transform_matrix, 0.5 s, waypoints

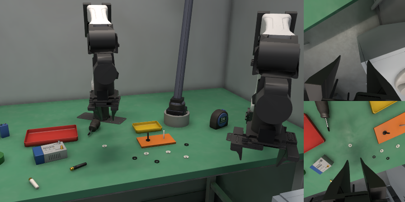R 288 -149 111, -1 0 -100, -37 93 0, 33. L 396 295 111, -1 -2 -100, 0 100 -2, 75. Camera 1029 255 443, -90 -31 -32, -33 94 1
right matrix: -0.930 -0.368 -0.006 0.288 -0.368 0.930 -0.004 -0.149 0.007 -0.001 -1.000 0.111; gripper: 0.033
left matrix: -1.000 -0.002 -0.013 0.396 -0.002 1.000 -0.019 0.295 0.013 -0.019 -1.000 0.111; gripper: 0.075

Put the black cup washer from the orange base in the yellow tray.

right matrix: -0.817 -0.577 0.016 0.204 -0.576 0.817 0.034 -0.046 -0.033 0.019 -0.999 0.078; gripper: 0.030
